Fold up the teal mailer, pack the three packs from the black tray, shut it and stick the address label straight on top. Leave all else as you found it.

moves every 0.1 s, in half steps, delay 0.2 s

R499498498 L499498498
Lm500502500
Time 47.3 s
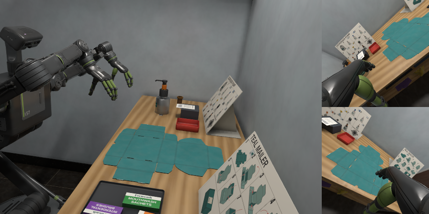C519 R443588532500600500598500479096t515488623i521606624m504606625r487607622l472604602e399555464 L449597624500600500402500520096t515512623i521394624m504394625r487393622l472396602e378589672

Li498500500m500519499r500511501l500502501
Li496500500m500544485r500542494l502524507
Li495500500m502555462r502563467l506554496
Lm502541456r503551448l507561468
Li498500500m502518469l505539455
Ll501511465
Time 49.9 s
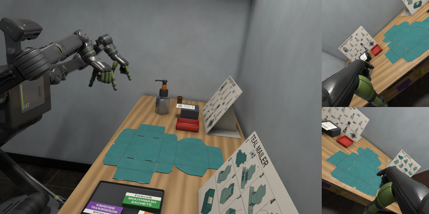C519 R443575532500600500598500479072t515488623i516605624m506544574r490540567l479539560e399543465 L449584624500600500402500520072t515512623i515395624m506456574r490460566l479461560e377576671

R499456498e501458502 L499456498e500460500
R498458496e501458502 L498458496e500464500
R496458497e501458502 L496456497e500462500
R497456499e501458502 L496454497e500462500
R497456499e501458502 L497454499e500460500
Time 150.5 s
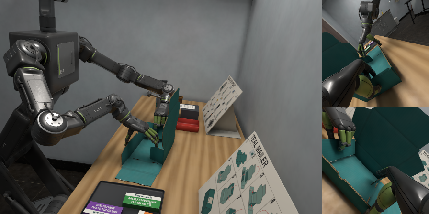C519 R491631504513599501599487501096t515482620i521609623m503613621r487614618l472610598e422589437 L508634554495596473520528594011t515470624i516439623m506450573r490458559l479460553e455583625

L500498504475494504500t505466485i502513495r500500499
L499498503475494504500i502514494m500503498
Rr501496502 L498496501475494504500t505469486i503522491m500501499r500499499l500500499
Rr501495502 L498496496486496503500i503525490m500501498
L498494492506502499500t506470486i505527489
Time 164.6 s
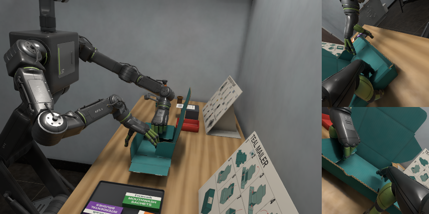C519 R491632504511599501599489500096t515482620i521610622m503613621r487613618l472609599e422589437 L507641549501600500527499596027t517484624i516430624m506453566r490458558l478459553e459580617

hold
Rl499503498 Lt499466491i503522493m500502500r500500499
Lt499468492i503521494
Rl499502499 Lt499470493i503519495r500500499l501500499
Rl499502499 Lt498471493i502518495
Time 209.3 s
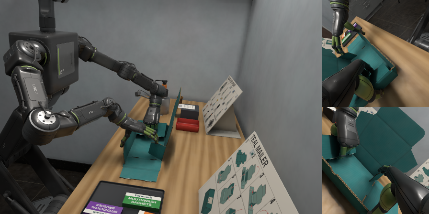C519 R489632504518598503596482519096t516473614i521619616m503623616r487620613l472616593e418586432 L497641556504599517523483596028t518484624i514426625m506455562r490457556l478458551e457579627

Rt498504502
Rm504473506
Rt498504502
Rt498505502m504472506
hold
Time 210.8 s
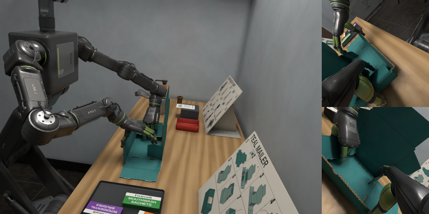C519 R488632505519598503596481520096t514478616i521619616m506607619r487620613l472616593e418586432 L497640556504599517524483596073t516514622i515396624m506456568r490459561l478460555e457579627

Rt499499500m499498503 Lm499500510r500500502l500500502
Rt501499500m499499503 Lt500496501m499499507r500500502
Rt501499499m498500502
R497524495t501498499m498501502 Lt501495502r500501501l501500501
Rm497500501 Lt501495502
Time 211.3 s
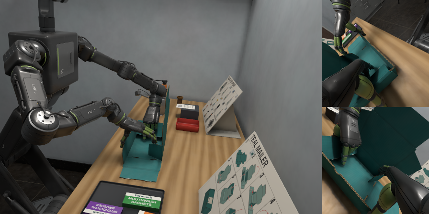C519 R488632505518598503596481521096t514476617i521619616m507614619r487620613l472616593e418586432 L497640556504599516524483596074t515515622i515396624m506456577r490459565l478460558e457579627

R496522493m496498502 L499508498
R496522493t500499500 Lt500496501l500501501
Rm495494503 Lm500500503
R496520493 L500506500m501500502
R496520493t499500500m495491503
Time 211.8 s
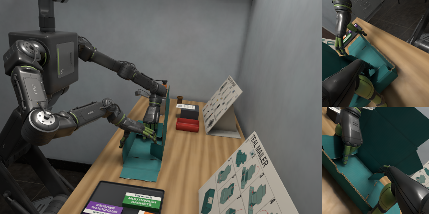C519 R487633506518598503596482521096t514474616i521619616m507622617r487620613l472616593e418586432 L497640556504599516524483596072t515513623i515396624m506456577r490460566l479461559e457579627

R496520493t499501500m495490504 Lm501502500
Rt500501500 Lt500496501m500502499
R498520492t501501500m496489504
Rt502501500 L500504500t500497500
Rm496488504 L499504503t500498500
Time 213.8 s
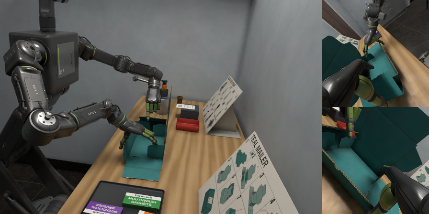C519 R487634505517599502597483520096t516475615i521619616m504618618r488624612l472616593e418586432 L496616566500600492495508600071t515512623i515395624m506456574r490460566l478461560e446572648

Rt499500500r500488505 L499438559484476508500
Rr500488505 L501464536491484505500
Rr500488505
Rr500487506
L499500498
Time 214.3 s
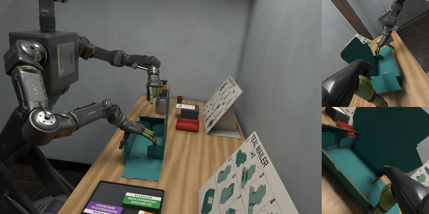C519 R487634505517599502596483520096t515474615i521619616m504619617r488621613l472616593e418586432 L496604577497598482479517596071t515512623i515395624m506456574r490460566l478461560e438567657

Rr499487506
L497498499
R495512498i500495503m500496503r500489506l500497503 L500498500498498501500t500492501i500508501
R498512501r500493504 L503500505493494504500t500488501i500512501
R500510504i500495503m500495503l500497503 L508504511489490506500t500487501i500512501
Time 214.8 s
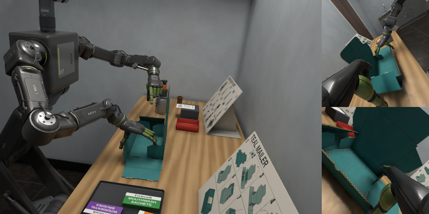C519 R488634505517598502596483520096t515474615i521619616m504619617r487621613l472616593e418586432 L496604577497598482479517596071t515512623i515396624m506456574r490460566l478461560e438567657

R503508505t500503501i500500499m500501499r500492505l500495504 L510506515488488504500t500487500
R505508504t501507503i500499500m500500499 L510506515488488504500t500487500i500508499
R505508504t501506503 L509504513488488504500t500487500i500509499
R505508504m500497501r500491504 L508504511489488506500t500495500i500510500
R505506504i500499501m500496502r501491504 L509504513488488507500t500496500i500505500
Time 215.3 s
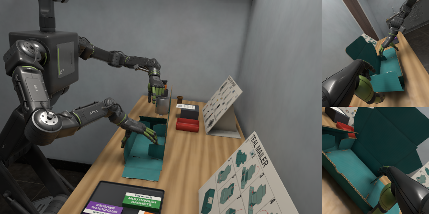C519 R489633507517599502597483520096t515479617i521614619m504617619r487621615l472610599e420587434 L499605580495595470468527591038t515489624i515415625m506456574r490460566l478461560e434569659

R503506505t500502501i500499501m499496502r501491504l500499501 L508504516487488505500t500497500i500505500
Rt500502501i500498501m499496501 L507506514488488504500
R498510501t500503501i500498501m499496501r502492504l500498501 L507504512490488503500t500499500
Ri500498501 Lt500495499i500507499m500500498r500499499l500499499
L500500500498498501500t500499500i500501500m500500499r500499500
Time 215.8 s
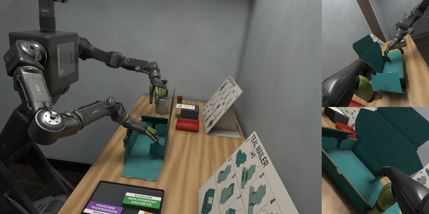C519 R490633508517599502597483520096t514481618i521612620m505614620r486618616l472608600e421587435 L501607583495591460457535583030t515485624i515423625m506456574r490460566l478461560e431570661

Rt501501501m498496502 Li500498500m500500501l501500500
Rr503492503l500499501 Lm500500501r500500501
Rt501501501
Rt501503501i500498501m499495501r503492504
Rt501504501i500497501m499495501l500499501
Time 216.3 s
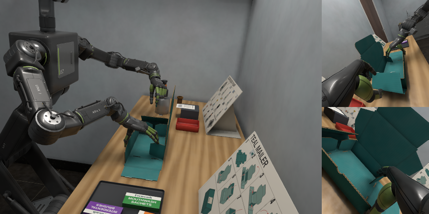C519 R490632508517599502597483519096t514482619i521611621m504613621r486617617l472607601e421587435 L501607584495591459456535582029t515484624i515423625m506456574r490460566l479461560e430571661

L501496497
Rt500502501
Rm498497501
Rt499500500i500501500 L499500498
Rm499498501r503492503
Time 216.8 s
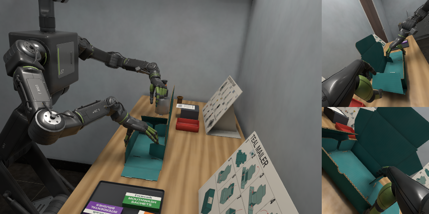C519 R490632508517598502597483519096t515485620i521608622m504612622r486616618l472606601e421587435 L501607583495591459456535583029t515484624i515422625m506456574r490460566l479461560e431571661

Rt500499500i500501500m499499501l500499501
Rt500498500i500501500 L508522507491494500500
Ri500502500m499499500r502492503 L521552518477486499500
Rt500498499 L521574523469482496500e474552489
Rm499499500 L512584519469480493500
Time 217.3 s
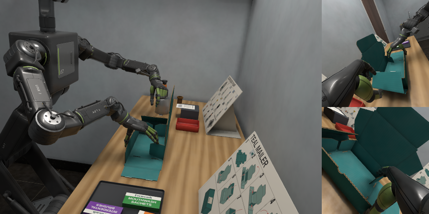C519 R490632508517598502597483519096t514483620i521610621m504612622r487616618l472605602e421587435 L504612585497587451452542577029t515484624i515422625m506456574r490460566l479461560e429575660

Rt501499499 L504580503474482493500
Rm499500500 L497568486479486495500
Ri500501499r502492503 L496540457488490495500e483556468
Rt500499500 L491512428496496497500
L489484415504504498500
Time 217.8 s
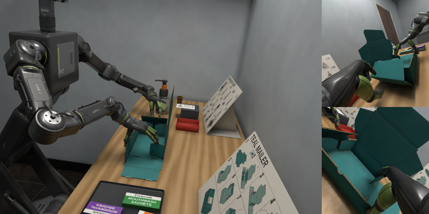C519 R491632508517598502597483519096t515481619i521611621m504613622r486616618l472605602e421587435 L505631583510574434445559559029t515484624i515422625m506456574r490460566l479461560e422591653

Rt500501500i500499500m499498500 L491462419510510497500
Rm499499500 L492456429512514493500
Rt499502501m499498501 L491456444512518493500
Rt499503501i500499501m499497501 L491468462513518495500
Rt499505502i500498501m499496501 L495488482514516497500
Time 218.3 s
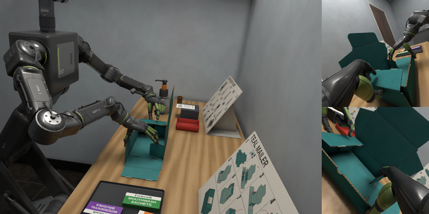C519 R490632508517598502597483520096t515481619i521610621m504613622r486616618l472605602e421587435 L503624564507578438452557567030t514485624i515422625m506456574r490460566l479461560e427590651

Rt499503501m499498500r503493503 L496498493514514497500t501498500
Rt499500500i500499500r503492503 L496500493512514498500
Ri500501500 L497500490517518498500e531478490
Rt500498500r502492504 L496502488523524497500
Rt501498500m499499501 L494502489525526496500
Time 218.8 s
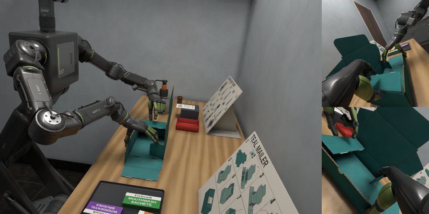C519 R490632508517598502597483519096t514484620i521609622m504612622r487616618l472605602e421587435 L502622560500587450466547582029t515484624i515422625m506456574r490460566l479461560e437584649

Ri500501500 L493502488527526495500t501499500
Rm499499500 L493504488528524494500
Rr501491503 L493506490529522491500
L492504493525518491500
L493502495520514494500
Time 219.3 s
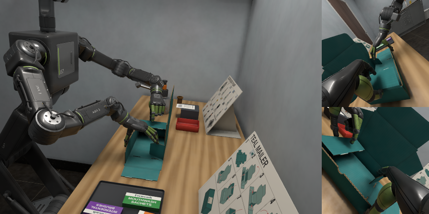C519 R491632508517598502596482519096t515482620i521611622m505613622r487616618l472605602e421587435 L500624559496597475489525596029t515484624i515422625m506456574r490460566l479461560e447578643

Rt500499499 L495504496518512495500
L495504496515512494500
L495512498515514494500
L493526504516518496500i499502500
L497534506512514498500t499500500i500505500
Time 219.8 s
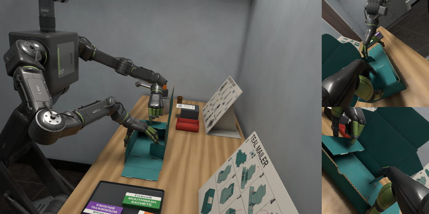C519 R491632508517598502596482520096t515480619i521611622m505612622r486616618l472605602e421587435 L499626558499600492503508600029t515484624i515422625m506456574r490460566l479461560e451575639

L500532504511506499500
L500524504i500504500
L498514505t500497500
L499510507t501492499i501505499m500500499r500500498l500500499
L500508509t501492499i501506499m500500498l500500498
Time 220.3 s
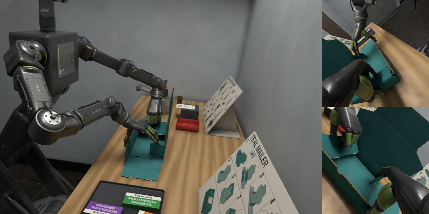C519 R491632508517598502596482520096t515480619i521611622m505612622r486616618l472605602e421587435 L499633560500600499510501600027t515483624i515426625m506456574r490460566l479461560e452577636

L500508509t501493499i501507499m500500497r500500497
L500506509i500508499
L500504509t500497500l500500499
L500500509t500498500i501507499
L500500509498500501500t500498500i501507499
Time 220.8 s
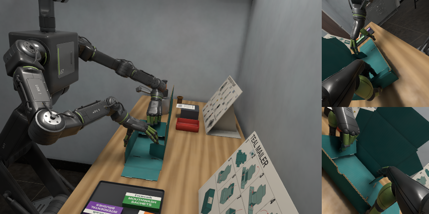C519 R490632508517598502596482520096t515480619i521611622m505612622r487615618l472605602e421587435 L499635562500600499510501600017t516474623i515429625m506456571r490460563l479461558e451578637

L499500507494498501500t500498500i501507499
L499500507494498501500t500498500i501507499
Li500507499
Lt499497499
R498498501500500500500 L498498501t500497499i500507499
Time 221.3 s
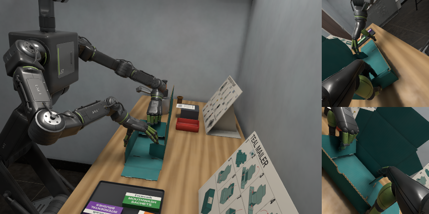C519 R490632508517598502596482520096t515480619i521611622m504612622r487615618l472605602e421587435 L499635562499600496509504600014t516473624i516431625m506456571r490460563l479461557e450578638

hold
Rt500501501i500502499m500501500r500501498l500506495 Lt501495499i501507499
Ri500500499r500496502l501500500 L498498501t501493499i501507499m500500499r500499499l500499499
Rr500495502l500499501 Lt501492498i501508498
Lt501490498i501509498
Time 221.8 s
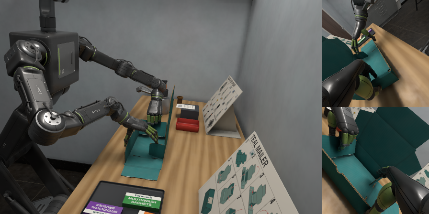C519 R491632508519598502596481520096t515481619i521612621m504612622r487613619l472607600e421587435 L499635562499600496509504600012t515472623i515434625m506456571r490460563l479461557e450578638

Rm500499500 Lt501489498i501509498m500500499r500500499l500500499
Lt501487497i501509498m500500498
Lt501485496i501509497r500500499
Lt501484495i501510497r500500499l501500499
R497504499 Lt502482495i501510497m500501498
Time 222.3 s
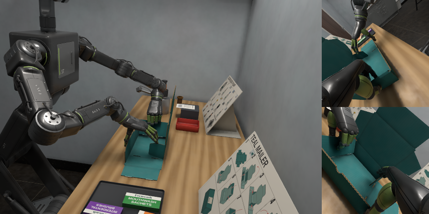C519 R491632508519598502596481520096t515481619i521611621m504612622r487612620l472604602e421587435 L499635562499600496509504600008t515471624i516440624m506455569r490459561l478460556e450578638

R496512497501500506500 L500500500497500499500t502481494i501510497r500499499
R495520496502500512500 L501502502496500500500t502480494l500500499
R495522496500502513500 L502502504491498500500t502479493i502511496r499499499
L502502504489496501500t502478493i502512496m500501498
L502504504491496500500t503477492i502513495r500500499l500499499
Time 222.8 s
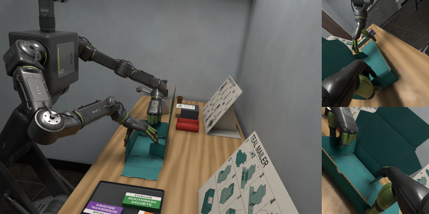C519 R490632508517599503597483520096t515481620i521611621m504613622r488615618l472604602e421587435 L499634563500600493509507599007t515470624i516442624m506455568r490458560l479460554e450579638

R497520495 L502504504t503476491i502513495r500500499
Lt503476491i503515494m500501499
Li503516493r500500499
Lt503475490i503517493l500500499
Li503518492r500499499
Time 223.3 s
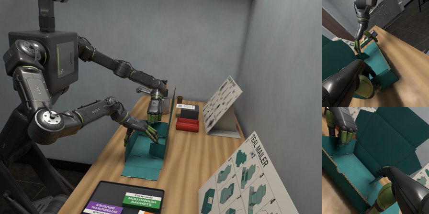C519 R490632508517598503596482520096t515481620i521611621m505613621r488615618l472604602e421587435 L499634563500599490507510599005t516468623i517442624m506455565r490458559l478459553e449579639

Lt503474489i503519492m500501500r500499499
Lt504473488i503520491m500501499
Lt503472488i502521490r500500499
Lt503472487i502523489m500500499l501499499
L496502497t502472487i498524488r500500499
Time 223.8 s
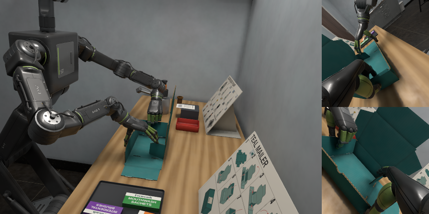C519 R490632508517598503596482520096t515481620i521611621m505613621r488615618l472604602e421587435 L500635563500599490507510599003t518466623i523442624m506455564r490457558l478459552e449579639

Lt502470486i497524487
L501502497498500501500t504476490i502520491r500499499l500500499
L503506496496500500500t506479492i503517493
L503510496494500501500t505481493i501515494
L504514498494498501500t505482493i502512495
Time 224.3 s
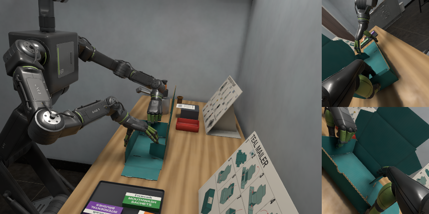C519 R490632508517598503596482520096t515481620i521611621m505613621r488615618l472604602e421587435 L499635563500599488507512599003t515466623i516442624m506455563r490457556l478458551e448580640

R497520495 L503518496494498501500t505483494i502511496
L503524496t505484494i502510496
L503528496t501485495i502512495m500501500
Ri500502500m499500500r500499499l501504497 L503534496501500502500
L503536496t501485496i501511496m500501501
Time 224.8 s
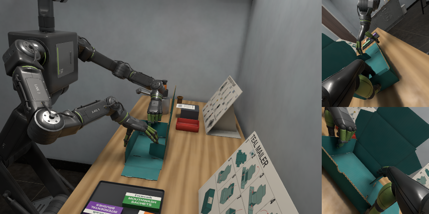C519 R490632508517598503597483519096t515481620i521611621m504613622r487616618l472604602e421587435 L499635563500599484506516598004t516468623i517443623m506454561r490457556l478458551e447581640

Rr500497500 L501536497
Rt500499499r500494502l499504497 L502536499i501509497
Rr501493503 L502538499t501483495
Rr501492503
Rm499498500r501491504
hold
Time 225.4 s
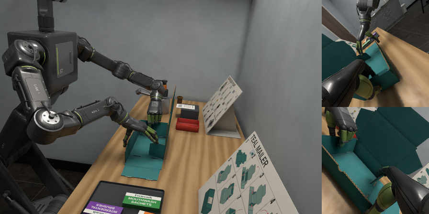C519 R490633508516599503597483519096t515481619i521613621m504615621r487618615l473606601e421587435 L499636562501599484507516599006t515471624i517446622m507454559r490457556l478458551e447582639

Rm499498501r501490505
Rm499498501r501489505
Rr501489505 Lt503474491i503515493m500501504
Rr501488505 Lt503468487i504521489
Rr501488505 L502536499
Rr501487505 Lt503467486
hold
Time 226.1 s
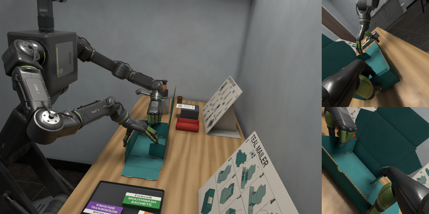C519 R490632508517599503597483519096t515480619i521613621m504613622r487617617l473607601e421587435 L499636562501599485507515599005t516471623i518447622m507455559r490457556l478458551e447581639

Rr501487505
Rr501486505 Lm500500503
hold
Rr501485505l499504497
L500532500497500506500
Rm499500499r501485505 L500524500491500505500
Rr501485505 L501514502487502505500
Rr501485505l499504497 L501506502485502506500
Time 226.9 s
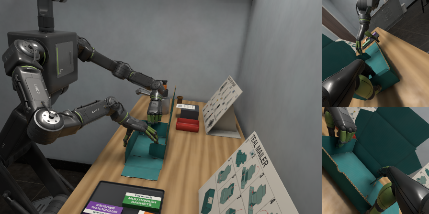C519 R490632508517598503597483519096t515480619i521613621m504612622r487615617l472608600e421587435 L499635562501599483506517598005t516470623i518447622m507454560r490457556l478458551e447582640

L501504502482500505500
Rr500485504 L502502504480500504500
Rm499501500 L502502504475500504500
L502502504475500504500
Rm499501501 L502502504480500504500
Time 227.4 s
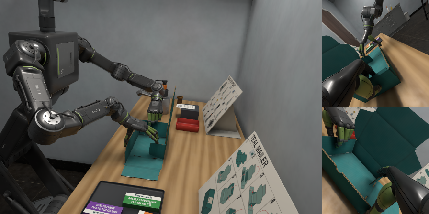C519 R491632508517598503596482519096t515480619i521613621m504613621r488614617l472610599e421587435 L499635563499595468507532594006t515470624i517446623m507453562r490457556l478458551e444585640

Rm500500501 L501502502488500502500t504468487i504522488
hold
Rm501499500r500486505
hold
L499506498
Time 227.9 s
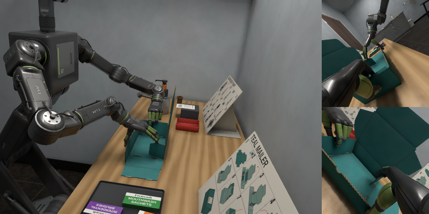C519 R491632508517598503596482519096t515480619i521613621m503614622r488613617l472610598e421587435 L499635563498592460507540591006t515470623i517445623m507453562r490457556l478458551e442588640

L499514498501500502500
L499520498503500501500
L499526498503500501500
Rr499486505 L497530499
Rl500501499 L497536499502500504500
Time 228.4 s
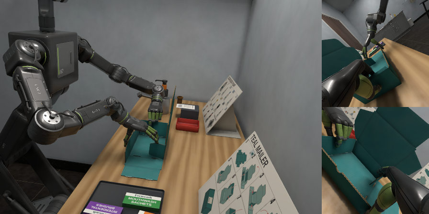C519 R490632508517598503597482519096t515480619i521613621m504613621r488614618l472610598e421587435 L499635563499592461507539592005t516470623i517446623m507453562r490457556l478458551e443587640

L499538498506500503500
L498538496513500502500e504498495
Rr501484504 L498540496515500503500e507496496
L497540495515500503500e508498494
L497540495514500504500e504504491
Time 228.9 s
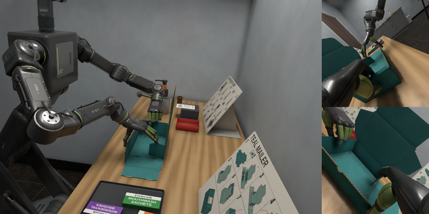C519 R490632508517598502597483519096t515480619i521613621m504613621r486615618l472609599e421587435 L499635563500594467508533594004t516469623i517447622m507453561r490457556l478458551e444586640

L496538497i504517490e500508491
hold
hold
hold
hold
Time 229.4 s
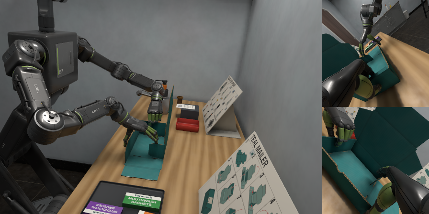C519 R490632508517599503597483519096t515480619i521613621m504613621r488611618l472609599e421587435 L500635563501597474508526596002t516469623i517450621m507454561r490457556l478458551e445583640

Rr500489504
L496538497503500505500
R501518497r500490504 L497538495505500504500
R503518496r500490504 L497540495507500505500
R503516496r500491503 L497540495509500504500
L497540495509500504500
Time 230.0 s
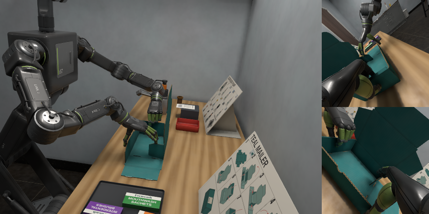C519 R490632508517599502597483520096t515480619i521613621m504613621r488611619l472609599e421587435 L500635563501597476507524597002t516469623i517450621m507454560r490457556l478458551e446583640

R502516495r500492503 L497542495510500506500
Rr500493503 L497542495507500505500
Rr499494502
L495540496
Rr499494502
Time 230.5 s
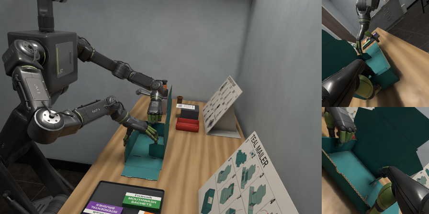C519 R490632508516599503597484520096t515480619i521613621m504613621r489612619l472609599e422587435 L500636563502599483507516598001t516469623i517450621m507454559r490457556l478458551e447581640

hold
Rr498495502 L495538496t502476491i502511494
L495534496t501480493i501507496
R504516495r498496502 L495528496t501483495i501504498
R506516495 L496524497t501486496i501502499
R508516494r498496501 L496522497t500488496i500501499
R508514494r498496501 Lt500489497i500501499
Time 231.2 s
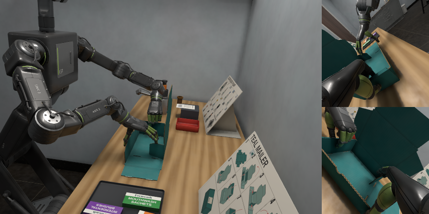C519 R490632509516599503597484520096t515480619i521613621m504613621r488612618l472610598e422587435 L500636563501599484507516598002t516469623i517449622m507454559r490457556l478458551e447581640

R508514494t500501501 Lt501490498i499500500
R508514494 Lt500491498
R508514494r497496502 L497520495
Rt501502501 Lt500492498i500500499
Li500500499
